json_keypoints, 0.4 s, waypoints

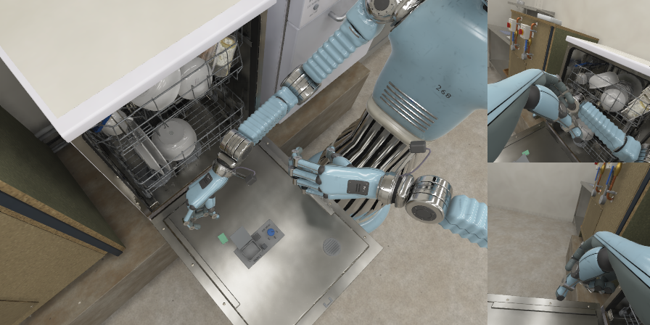R 661 -172 847, 6 43 -90, 97 -22 -4, 19, tips 17 59 127, 16 119 127, 6 70 81, -9 63 72, -20 61 63. L 402 -57 1112, -46 -68 -56, -83 56 0, 58, tips 16 -52 128, 25 -126 127, 6 -127 127, -11 -127 122, -27 -130 106. Camera 744 77 1805, -27 -30 -92, -74 67 0
{"right": {"points": [654.0, -223.8, 955.5, 641.9, -167.6, 848.3, 680.2, -176.4, 846.6], "thumb": [16.9, 58.5, 127.4], "index": [16.2, 118.9, 127.3], "middle": [6.5, 69.8, 81.3], "ring": [-9.3, 63.1, 71.6], "little": [-20.5, 60.9, 62.8]}, "left": {"points": [457.0, 25.0, 1180.0, 369.4, -35.3, 1112.2, 433.8, -79.0, 1112.4], "thumb": [16.3, -52.0, 127.7], "index": [24.6, -126.2, 127.2], "middle": [6.2, -126.6, 127.4], "ring": [-11.4, -126.9, 122.5], "little": [-27.3, -129.7, 106.0]}}

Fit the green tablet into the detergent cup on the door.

{"right": {"points": [616.7, -241.3, 910.5, 608.3, -193.0, 799.2, 646.1, -202.1, 799.2], "thumb": [16.5, 59.1, 126.9], "middle": [6.6, 69.3, 81.5], "ring": [-9.6, 62.4, 70.9], "little": [-19.7, 60.9, 62.8]}, "left": {"points": [457.4, 25.3, 1178.0, 369.9, -35.0, 1110.1, 434.2, -78.6, 1110.4], "thumb": [16.6, -51.0, 127.8], "index": [24.4, -125.9, 126.9], "middle": [6.0, -127.1, 126.7], "ring": [-11.2, -126.9, 122.9], "little": [-27.1, -129.4, 106.0]}}
